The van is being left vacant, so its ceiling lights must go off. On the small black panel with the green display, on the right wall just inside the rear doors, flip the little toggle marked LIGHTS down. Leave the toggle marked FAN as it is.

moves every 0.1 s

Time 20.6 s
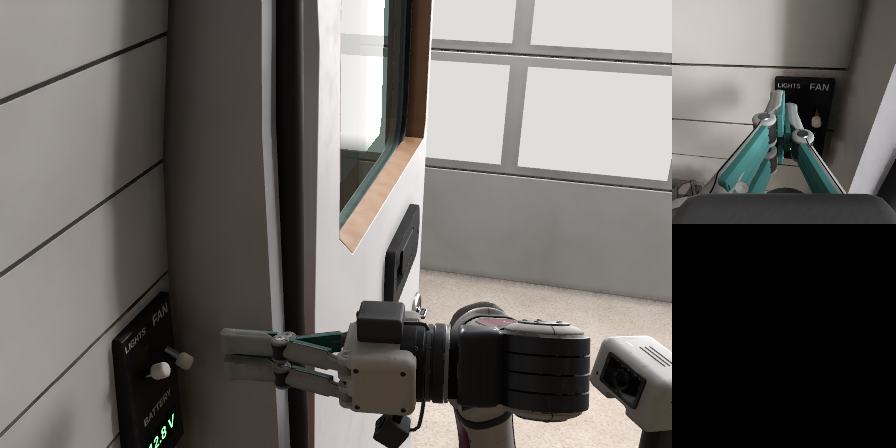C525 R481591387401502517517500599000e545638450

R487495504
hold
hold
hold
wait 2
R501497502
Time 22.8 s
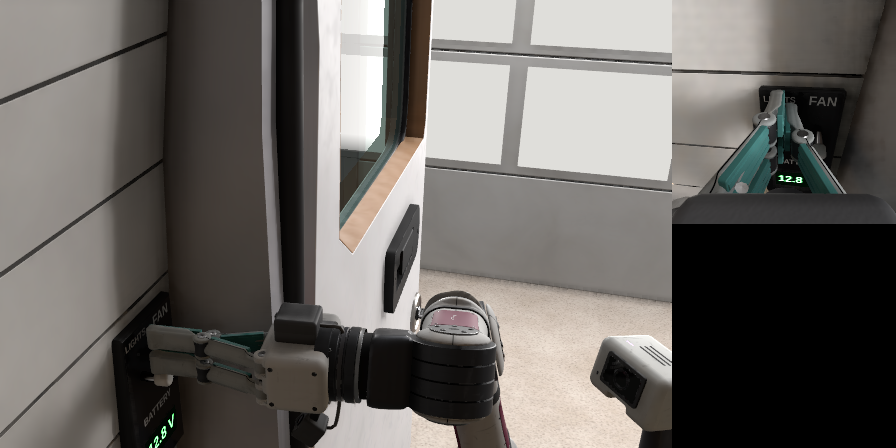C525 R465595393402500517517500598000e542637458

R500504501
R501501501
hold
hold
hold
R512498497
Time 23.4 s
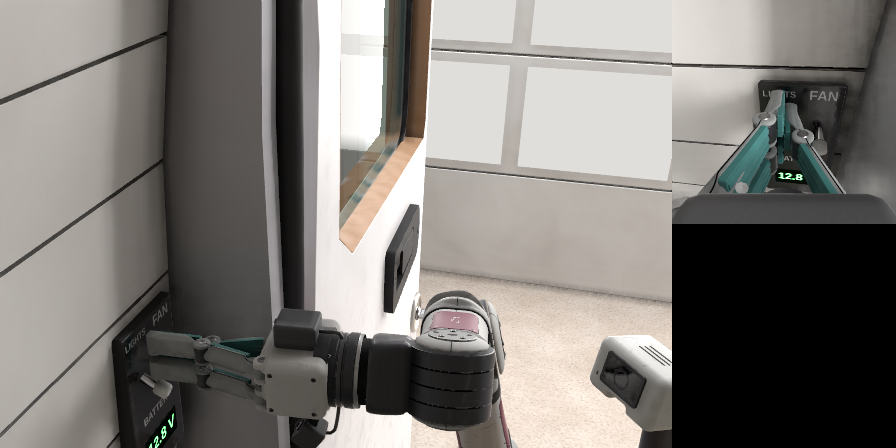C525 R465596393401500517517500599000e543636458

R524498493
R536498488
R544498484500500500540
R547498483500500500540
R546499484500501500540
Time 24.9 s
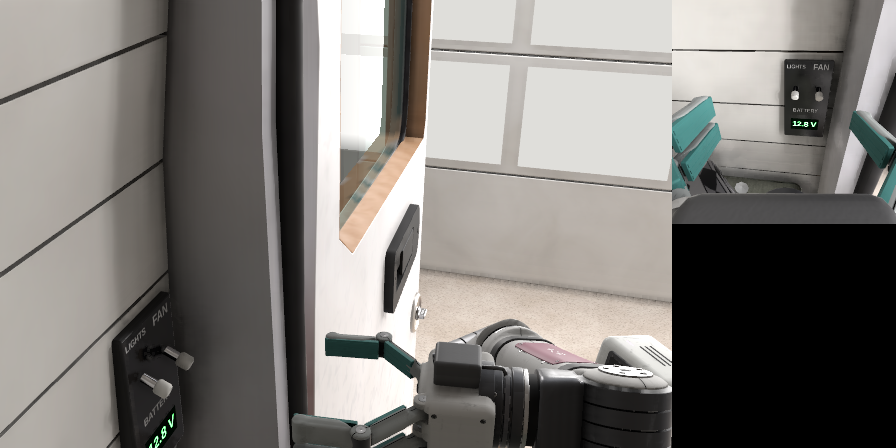C525 R496596381402500518518500598120e549638446

hold
hold
hold
hold
hold
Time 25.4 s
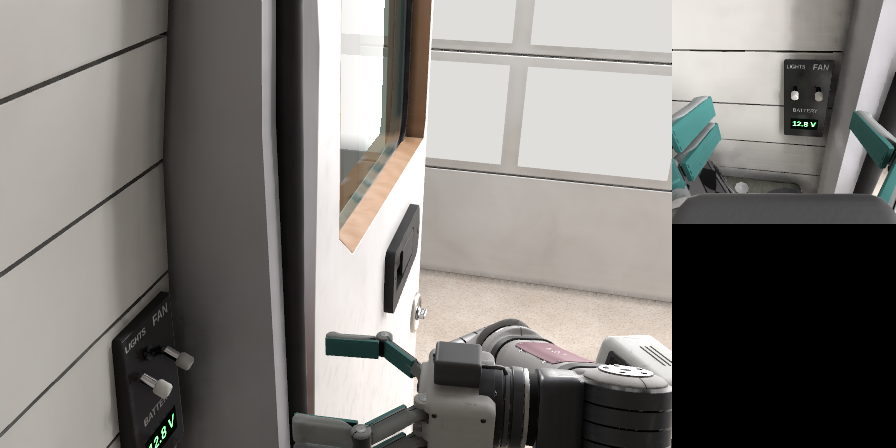C525 R497596381402500518518500598120e549638446

done
